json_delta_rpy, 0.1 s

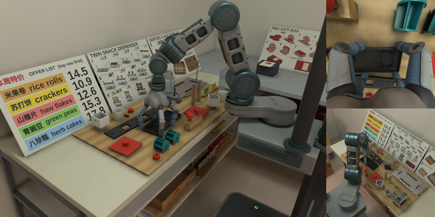R 456 298 35, 0 0 -100, 65 76 0, 112, tips 0 -65 157, 65 0 158, 0 66 158, -66 0 158. Base. Camera -133 1082 607, 52 -72 -45, -81 -59 2

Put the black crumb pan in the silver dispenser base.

{"arm": {"position": {"x": 0.1, "y": 0.2, "z": 10.9}, "grip": 0.60}}
